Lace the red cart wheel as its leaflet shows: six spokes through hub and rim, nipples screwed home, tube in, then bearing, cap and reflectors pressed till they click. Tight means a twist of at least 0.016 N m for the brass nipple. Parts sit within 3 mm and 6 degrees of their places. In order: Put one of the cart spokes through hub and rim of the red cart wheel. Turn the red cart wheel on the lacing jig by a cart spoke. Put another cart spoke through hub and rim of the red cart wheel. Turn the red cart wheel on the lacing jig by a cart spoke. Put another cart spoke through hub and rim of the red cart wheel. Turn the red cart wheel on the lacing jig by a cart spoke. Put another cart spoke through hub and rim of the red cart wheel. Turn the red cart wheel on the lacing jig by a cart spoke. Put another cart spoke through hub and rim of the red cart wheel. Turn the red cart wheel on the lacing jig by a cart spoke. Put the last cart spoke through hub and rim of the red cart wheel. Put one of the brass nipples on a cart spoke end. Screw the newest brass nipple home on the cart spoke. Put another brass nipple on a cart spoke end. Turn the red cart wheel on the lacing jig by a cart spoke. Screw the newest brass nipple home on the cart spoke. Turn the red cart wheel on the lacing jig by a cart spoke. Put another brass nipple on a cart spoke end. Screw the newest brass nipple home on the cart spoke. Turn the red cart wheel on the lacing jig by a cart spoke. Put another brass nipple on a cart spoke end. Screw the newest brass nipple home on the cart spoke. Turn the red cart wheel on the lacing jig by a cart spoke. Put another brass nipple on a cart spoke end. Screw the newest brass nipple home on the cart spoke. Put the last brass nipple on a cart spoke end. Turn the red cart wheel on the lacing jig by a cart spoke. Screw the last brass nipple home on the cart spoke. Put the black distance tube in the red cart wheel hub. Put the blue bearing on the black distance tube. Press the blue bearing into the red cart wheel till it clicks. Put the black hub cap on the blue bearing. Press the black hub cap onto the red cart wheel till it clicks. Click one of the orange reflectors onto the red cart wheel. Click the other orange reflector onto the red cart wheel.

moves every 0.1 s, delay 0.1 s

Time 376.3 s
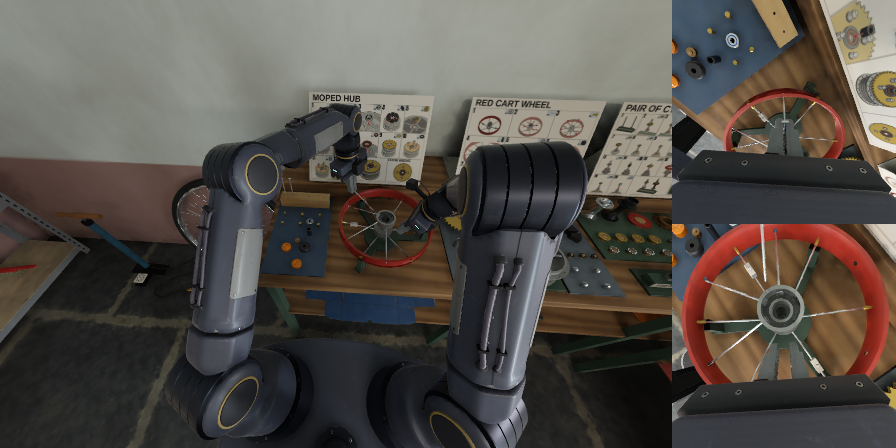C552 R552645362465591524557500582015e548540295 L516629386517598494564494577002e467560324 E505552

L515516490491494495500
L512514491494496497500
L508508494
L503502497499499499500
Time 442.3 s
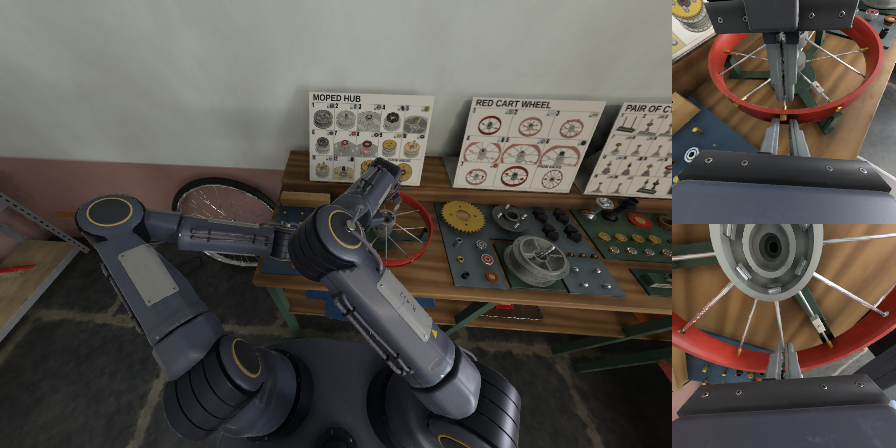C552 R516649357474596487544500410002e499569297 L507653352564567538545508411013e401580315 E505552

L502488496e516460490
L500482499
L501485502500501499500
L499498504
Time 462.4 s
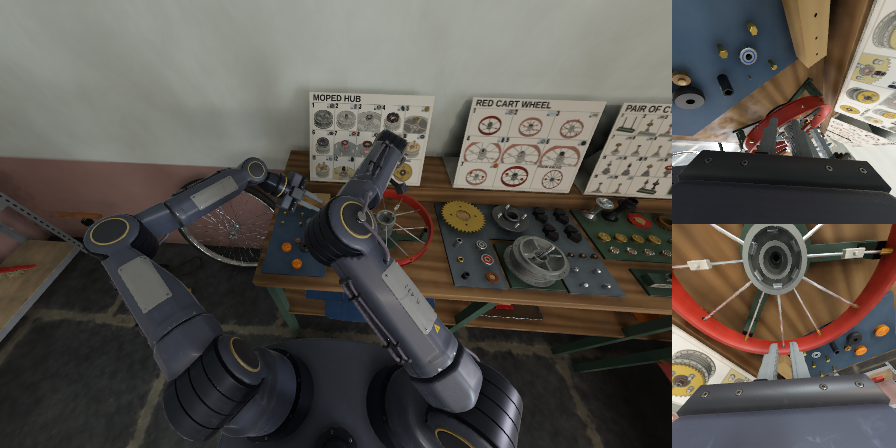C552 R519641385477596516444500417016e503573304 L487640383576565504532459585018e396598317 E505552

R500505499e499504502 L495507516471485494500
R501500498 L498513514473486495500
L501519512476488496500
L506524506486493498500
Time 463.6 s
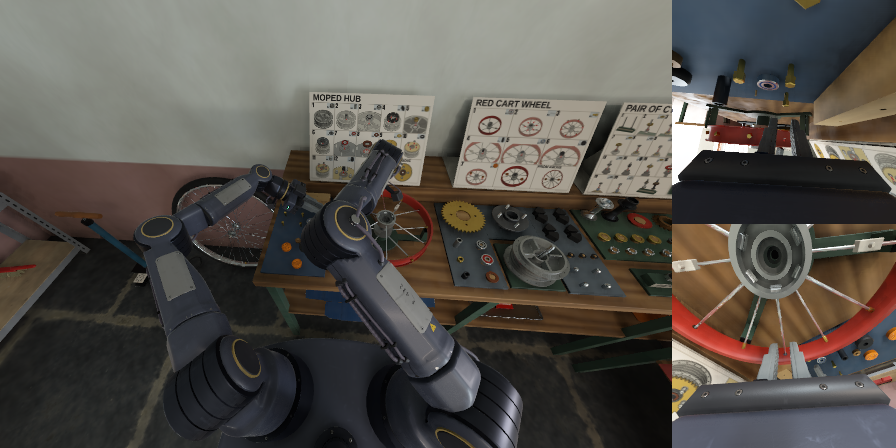C552 R518645385477596516444500417016e502575305 L488657389582557494507500600018e404610325 E505552

R498512501e500508505 L500512499e501512501
R500507500500500500500 L501506498
L501501499
hold
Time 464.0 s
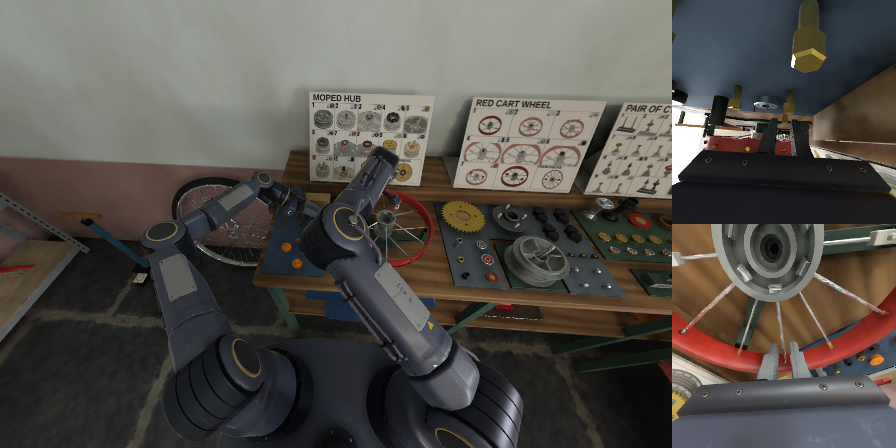C552 R518649386476596516445500417016e502577306 L488661389582557494507500600018e404613325 E505552

R501499499500500500484 L501499499500500500482
hold
hold
hold
hold
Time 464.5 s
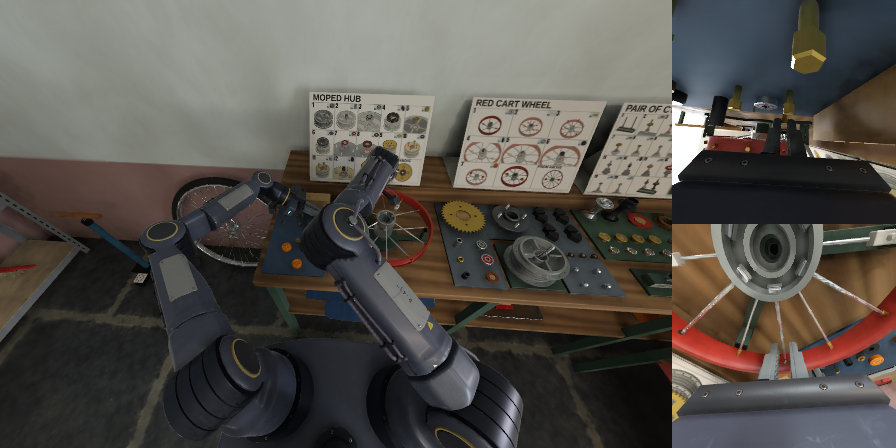C552 R518649386477596515445500417002e502577306 L488661389582557494507500600008e404613325 E505552

hold
hold
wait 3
R496499493500493500500 L501491499
R492499486500485500500 L501480499502501501500
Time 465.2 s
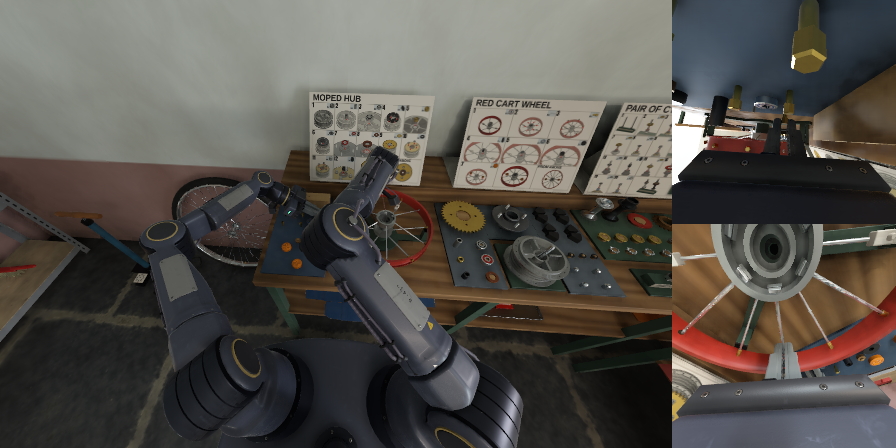C552 R517649385476596515448500415002e501577305 L488659389582557494507500600008e404612325 E505552

R490499482500482500500 L501465498511507501500
R490499481499481501500 L501455496520513500500e496482496
R491499480499481501500 L501459490526517500500
R493499480499482501500 L502470484529518500500
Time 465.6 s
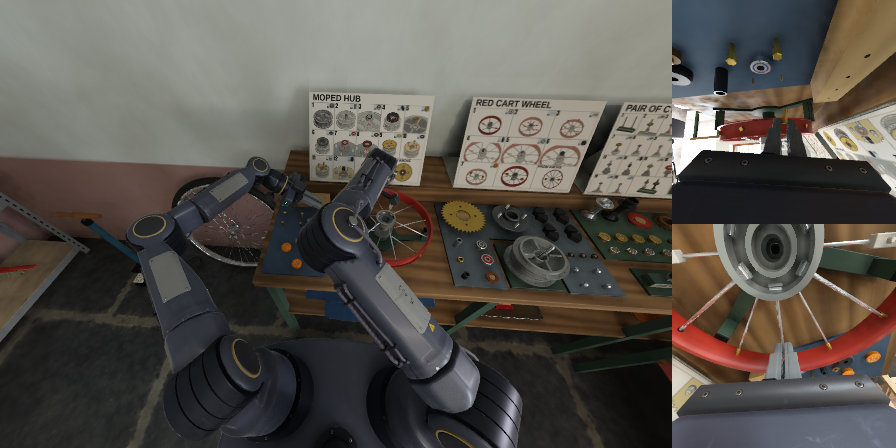C552 R514648378474596509471501404002e501574302 L488643388580559496523475594008e401604323 E505552

R494499479499481501500e497498496 L503480477531520499500
R496500479499481501500 L503489473531520499500
R497500479499482500500 L503494472531520500500e484508486
R498500478499481500500 L504496471532520501500e484511485
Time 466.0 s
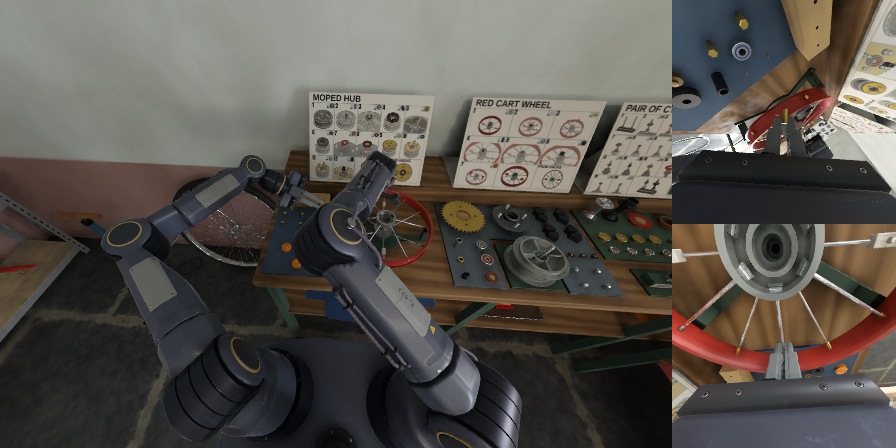C552 R513649370472596500501500400002e500572300 L490638376580560500550434556008e394604316 E505552

R499500479499481501500 L504499473530520501500
R501500479499482501500 L503501473529520501500
R502500478499481501500 L504503474530521501500
R503500478499481500500 L504505474530521502500e490516490
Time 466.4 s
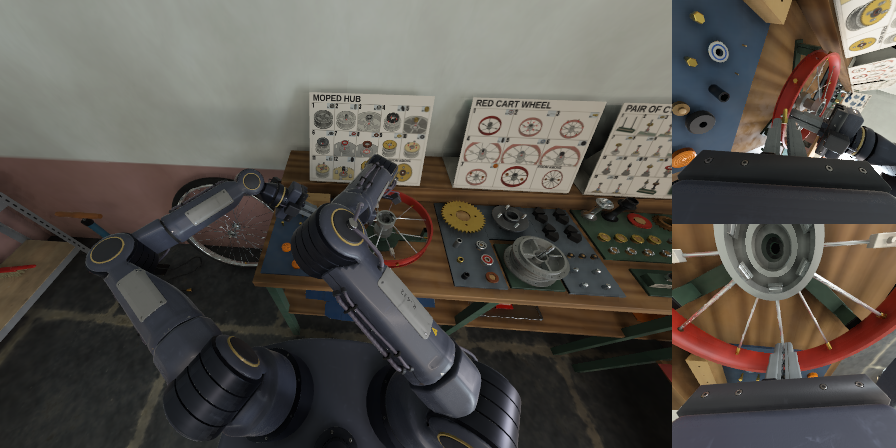C552 R514649362473596493527501404002e500569298 L491639365579561504561421504008e388608310 E505552

R505500479499481500500e500498498 L504508476530521503500e493517490
R506500481499483500500e500498498 L504509477530521504500e494515491
R505500487499489500500e501499500 L504511477530521504500
L504511478530521504500
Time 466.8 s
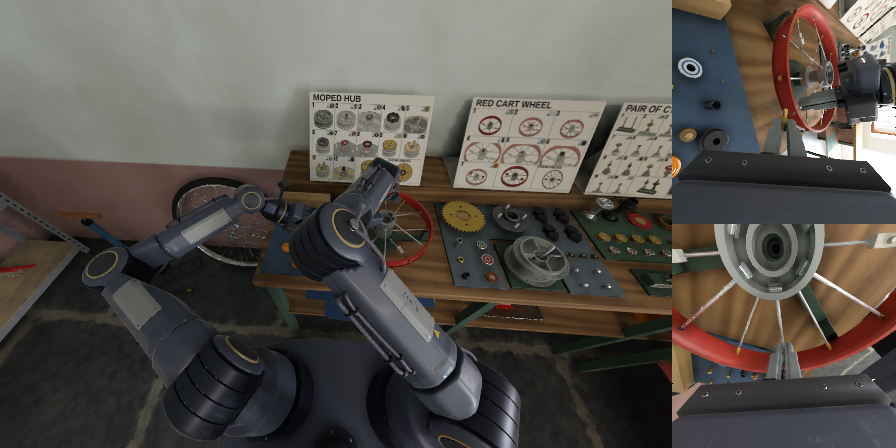C552 R516649357475596488544501410002e500567296 L492643356578563507559432457008e385615305 E505552

R499499497499500501500 L504512478530521504500
R498498499499502502500 L506512479529521504500
L509514486525518503500e500518497
R499499499 L513515493520514503500e505518504
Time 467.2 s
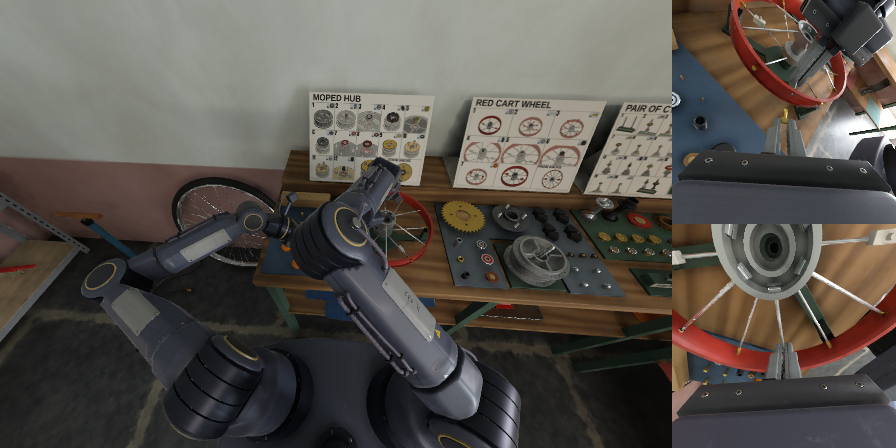C552 R516648357474596488543500410002e500567297 L495648349577563510543461418008e383621302 E505552

L514512499513509502500e508511509
L514507503506504501500
L511502505502501500500
L509499503
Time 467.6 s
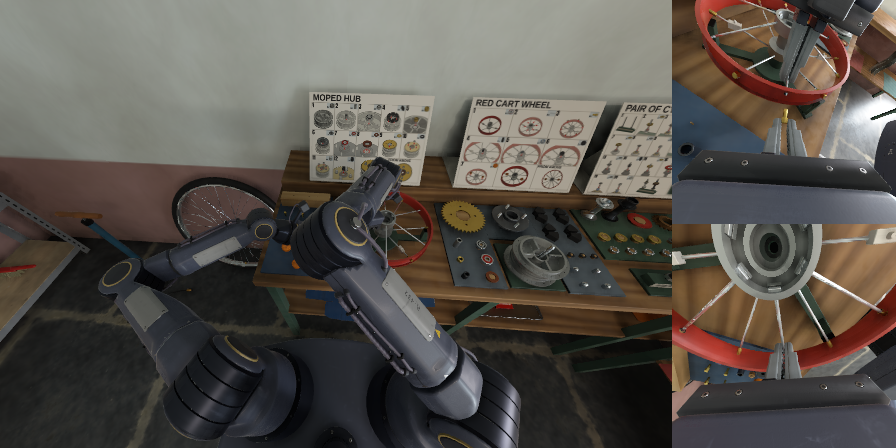C552 R516648357474596488543500410002e500567297 L501652350577563512536473411008e387624306 E505552

L505499501
hold
L501499499
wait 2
R499500498 L504499501
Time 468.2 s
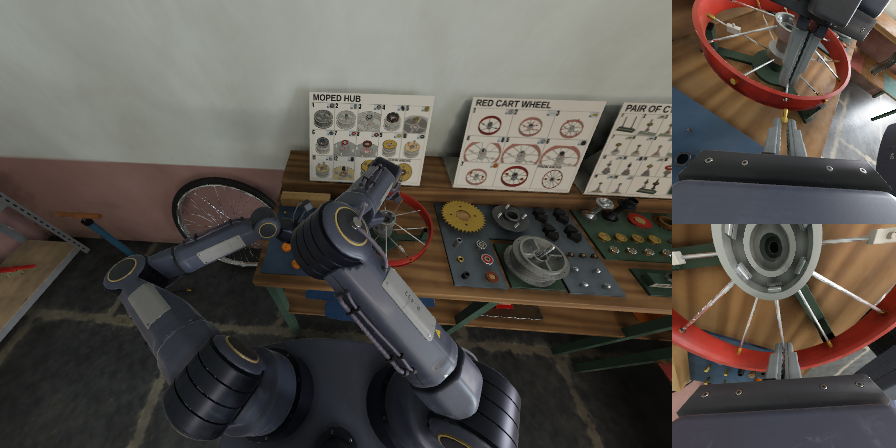C552 R516648357474596488543500410002e500567297 L501652350577563512536473411008e387623307 E505552

R498500498500500500500 L506499502
L506499502
L505498501
L504498501501501500500
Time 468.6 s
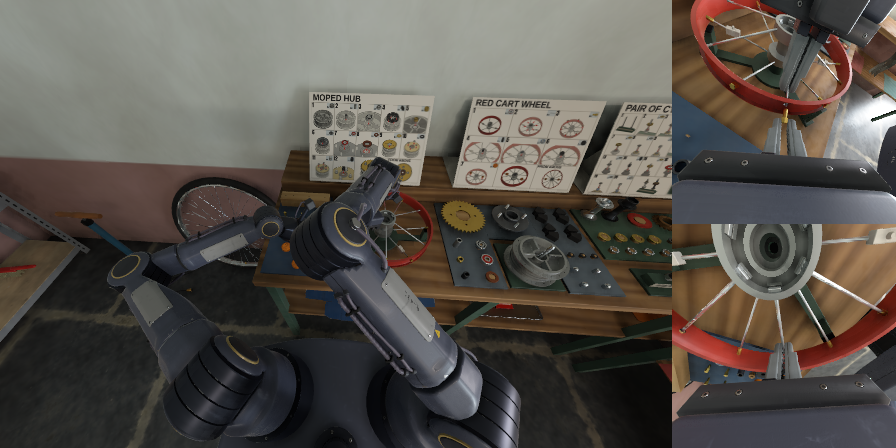C552 R515648357474596488543500410002e500567297 L504652351577563512536473411008e389623310 E505552

L504498500
L504498500
L504499501
L504499501
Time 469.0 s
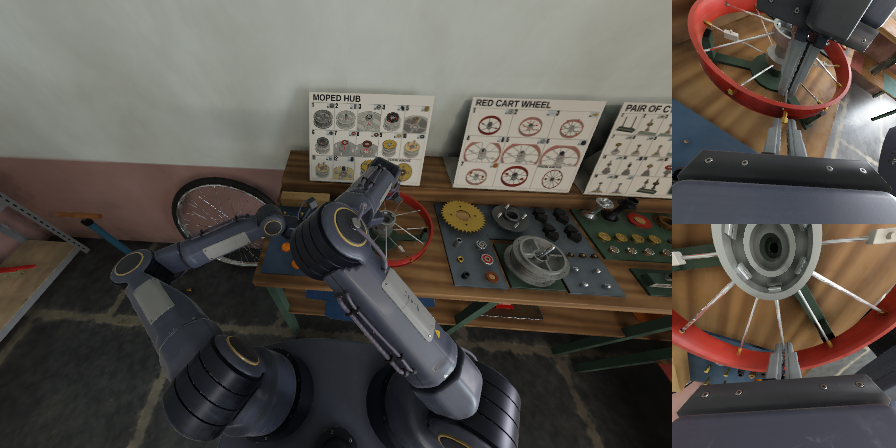C552 R515648357474596488543500410002e500567297 L505651352577563511535473410008e390622311 E505552

L505498501
L505498501
L504498501
hold
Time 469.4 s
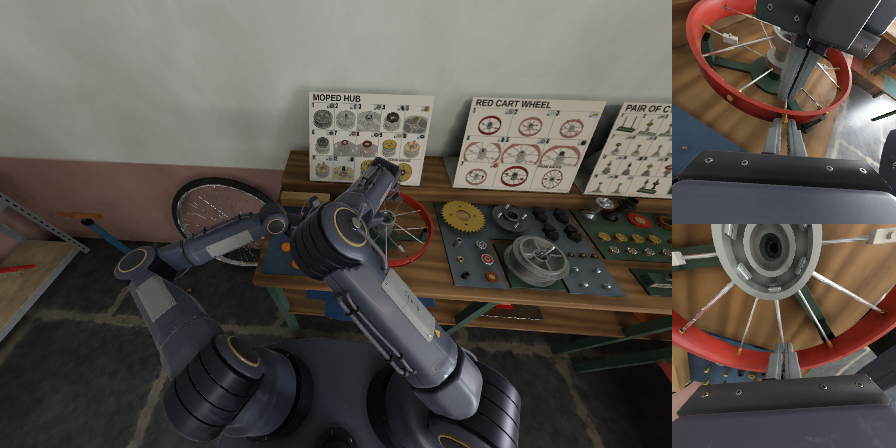C552 R515648357474596488543500410002e500567297 L507651353577563511535473410008e391622313 E505552

L502499500
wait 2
L502499499500500500514
L501499498501499501505
L500499498507498503500e499491500
L500500499513497506500
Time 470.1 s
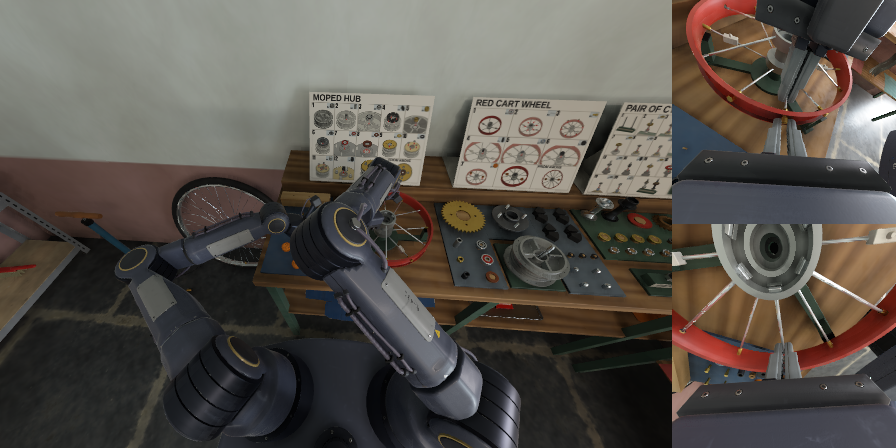C552 R515648357474596488543500410002e500567297 L507651353576564513537475410010e391620313 E505552

L501504498516496508500e500481503
L503506497516496507496
L502495497510497504500
L500484497
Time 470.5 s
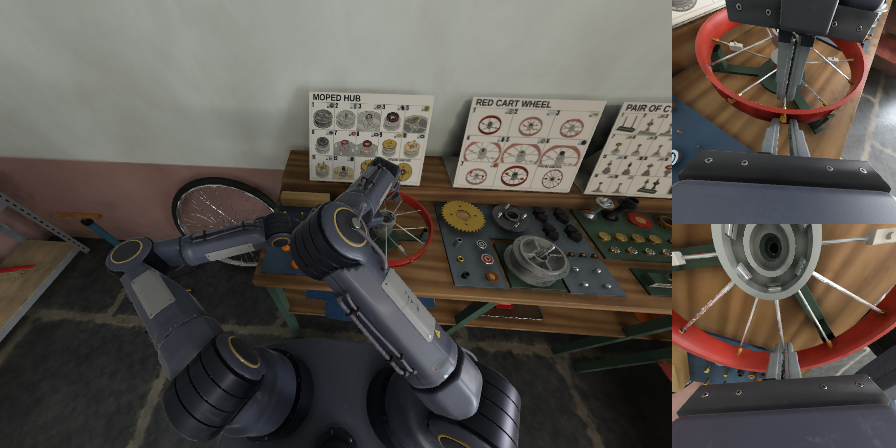C552 R515648357475596488543500410002e500567297 L507651352568566532543500410014e392613314 E505552

L499486501
L497496505500500500496
L499509504
L501517500
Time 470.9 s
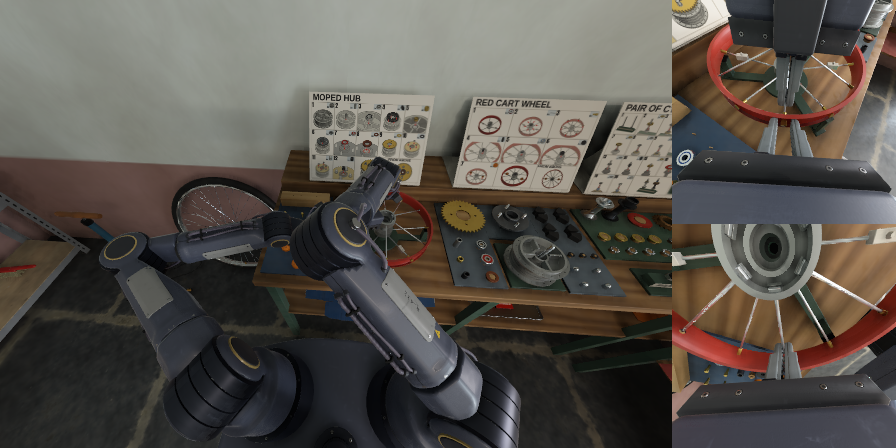C552 R515648357474596488543500410002e500567297 L506650354567566533544500410017e391611314 E505552

L503513496500500500505
L503503493
L502490494
L500481497e500490500
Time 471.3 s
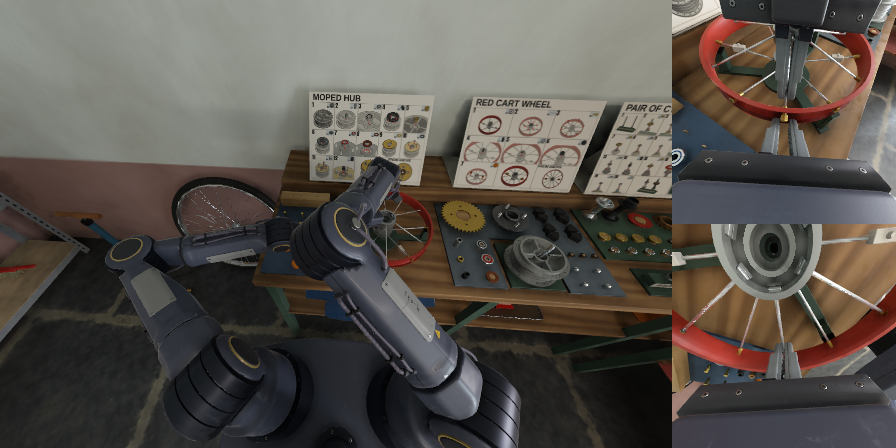C552 R515648357475596488543500410002e500567297 L507652352567566533544500410013e392612314 E505552

L500484500
L499496504
L499509505
L500517501
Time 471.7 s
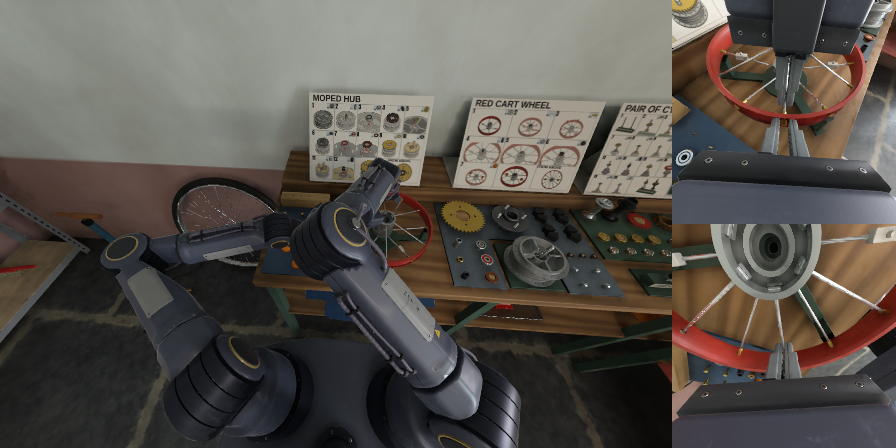C552 R515649358474596488543500410002e500567297 L506650354568566532543500410013e391612314 E505552

L502512497
L503503494
L502490494
L500482496
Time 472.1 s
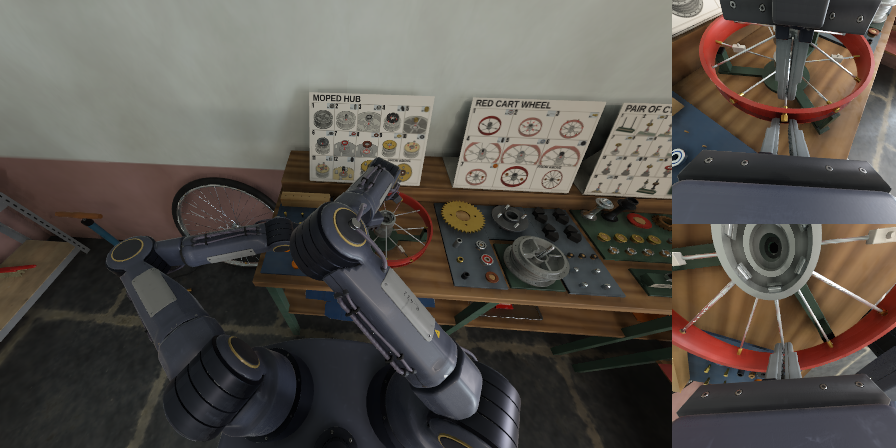C552 R515649357475596488543500410002e500567297 L507653353567566533544500410013e392613314 E505552

L499484500500501500500
L498495504
L499509505e501510500
L501517501e502518501
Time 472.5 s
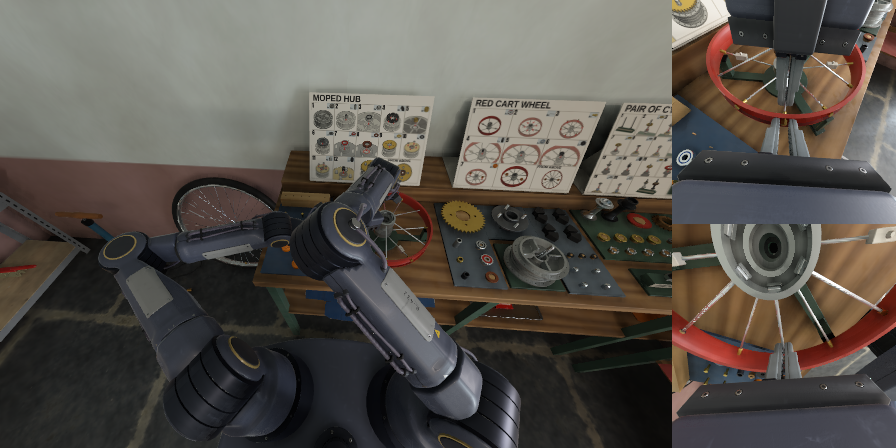C552 R515648358475596488543500410002e500567297 L506650354568566532543500410013e391611314 E505552

L503513497e502511502
L503504494
L502491493
L500481497
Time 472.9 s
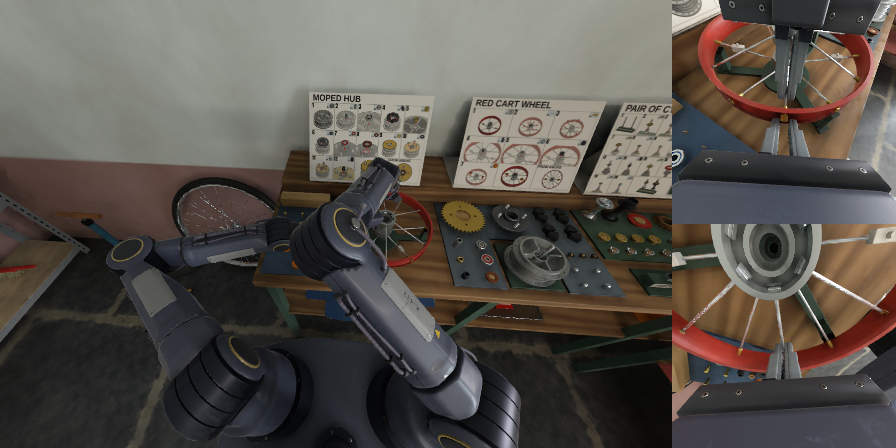C552 R515648357474596488543500410002e500567297 L507653352567566532543500410013e392612314 E505552

L499485501
L499495504
L499508504
L501516500
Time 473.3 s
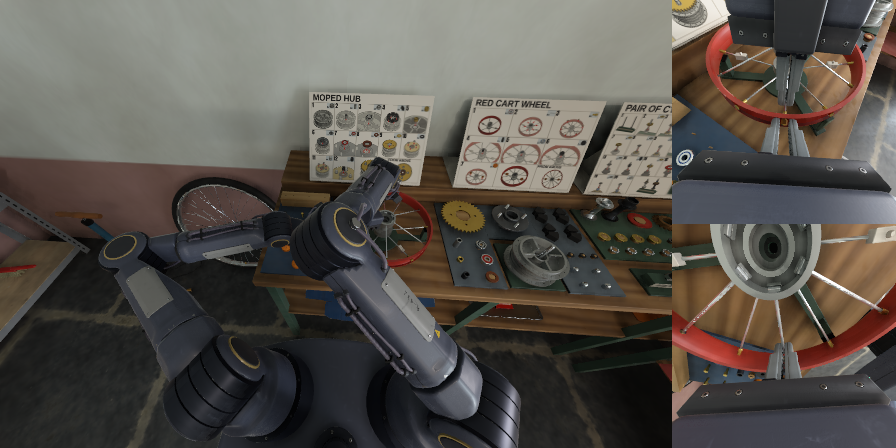C552 R515648357474596488543500410002e500567297 L506649354568566532543500410013e391610314 E505552

R499500498 L502513497
L503504494e501509501
L502490494e501497501
L501482497e500488501
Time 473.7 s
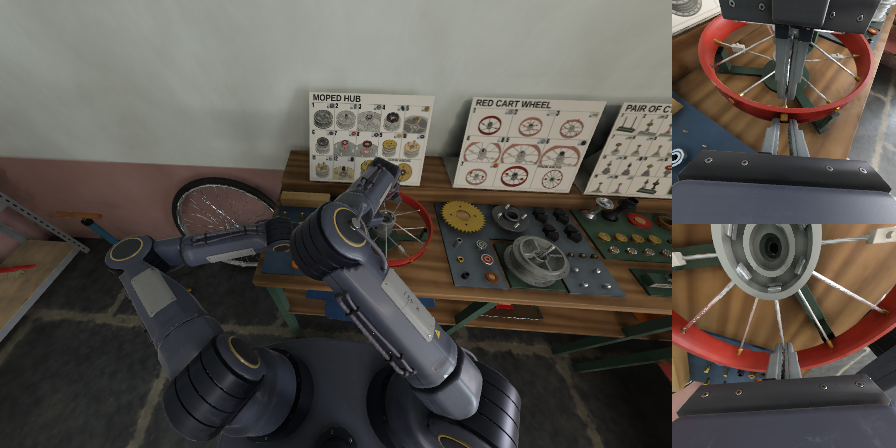C552 R515649357474596488543500410002e500567297 L507653353567566532543500410013e392613314 E505552

L500485500
L498495504
L498508505
L501516501
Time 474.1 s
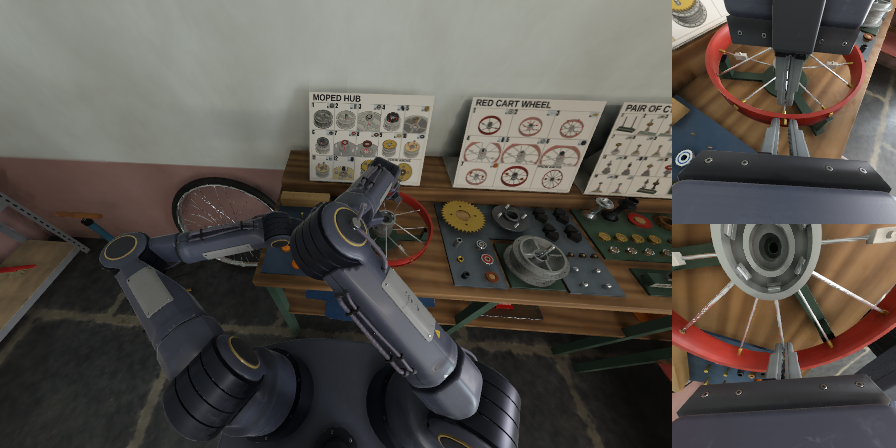C552 R515648357474596488543500410002e500567297 L506649354568566532543500410013e391611314 E505552

L503513497
L504504494
L502490493
L500481497
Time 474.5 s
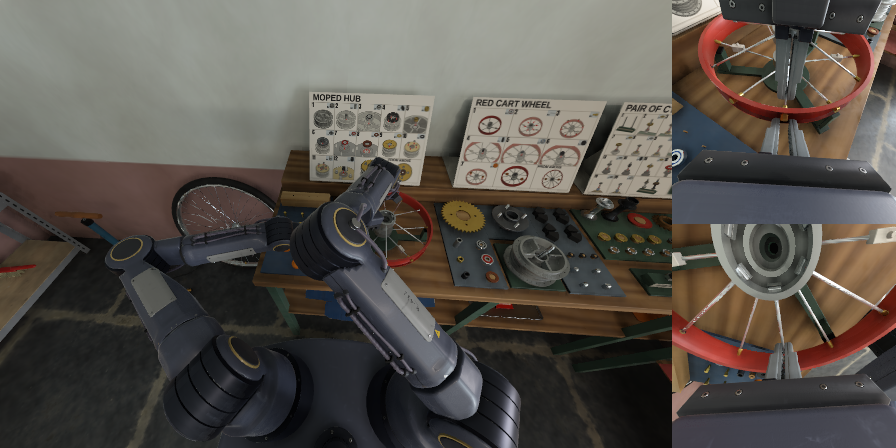C552 R515648357474596488543500410002e500567297 L507653352567566532543500410013e392612314 E505552

L500484501e499494500
L499496504e499501499
L499509504e499508499
L500517501e500511500
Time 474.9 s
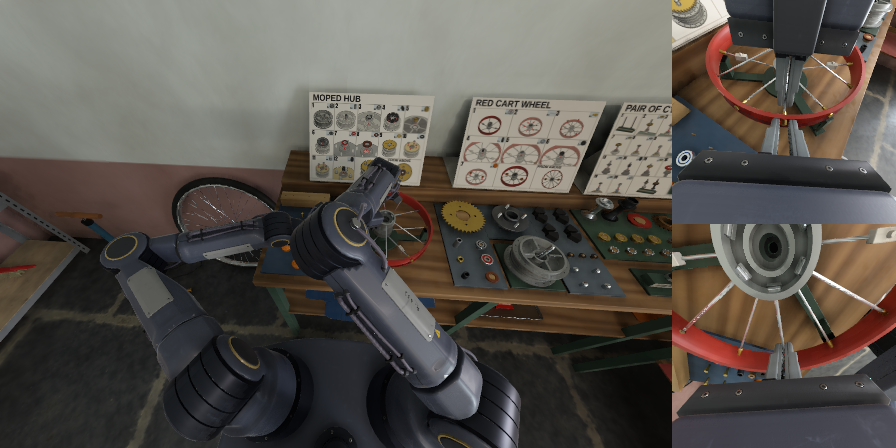C552 R515648357474596488543500410002e500567297 L506649354568566532543500410012e392611314 E505552

L502513497e501509501
L503503494e501505501
L503490493
L501482497
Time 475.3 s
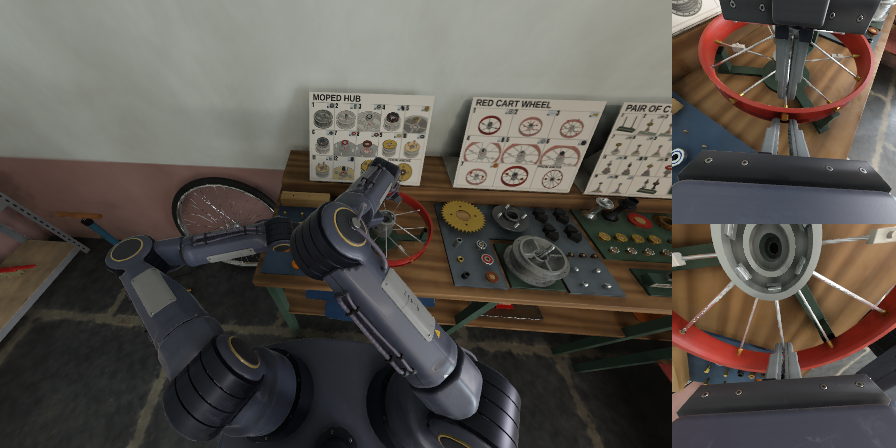C552 R515649357474596487543500410002e500567297 L507653352567566532543500410013e392613314 E505552

L500485501
L498495504
L499508504
L501517501
